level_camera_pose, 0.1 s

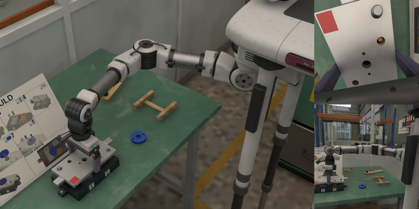R -245 1066 969, -2 100 -1, -78 -1 62, 108. Base. Camera 1935, 0 64 76, 100 0 0
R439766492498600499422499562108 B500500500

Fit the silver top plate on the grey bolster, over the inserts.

R439767492498600499422499562098
